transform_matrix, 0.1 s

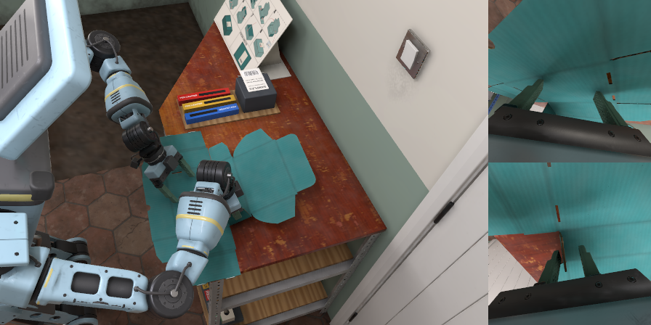R 590 -98 61, 31 1 -95, -8 100 -2, 35. L 473 49 18, 47 -42 -78, 67 74 0, 96. Base. Camera 337 -687 1120, 25 56 -79, 94 -32 8
right matrix: -0.948 -0.076 0.309 0.590 -0.078 0.997 0.006 -0.098 -0.308 -0.018 -0.951 0.061; gripper: 0.035
left matrix: -0.577 0.670 0.467 0.473 0.519 0.742 -0.425 0.049 -0.631 -0.003 -0.776 0.018; gripper: 0.096
base: 0.000 0.000 0.000

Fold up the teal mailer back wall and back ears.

right matrix: -0.961 0.004 0.275 0.596 -0.010 0.999 -0.049 -0.115 -0.275 -0.050 -0.960 0.063; gripper: 0.031
left matrix: -0.600 0.663 0.447 0.474 0.511 0.748 -0.424 0.050 -0.615 -0.026 -0.788 0.007
